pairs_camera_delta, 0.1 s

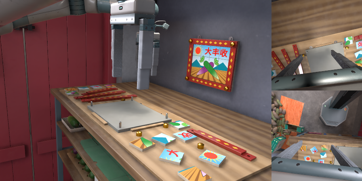R -17 -31 548, -4 97 25, -46 -24 86, 128. L 45 -91 1058, -4 97 24, 46 24 -86, 128. Base. Camera 350, 4 -97 -24

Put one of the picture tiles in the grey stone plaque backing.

R: position x=+4 y=+2 z=+4 rotation rx=-0.2 ry=-0.1 rz=+0.2 | L: position x=+4 y=+4 z=+4 rotation rx=-0.1 ry=-0.1 rz=+0.2 | base forward=+0 left=+0 turn_left=+0.0
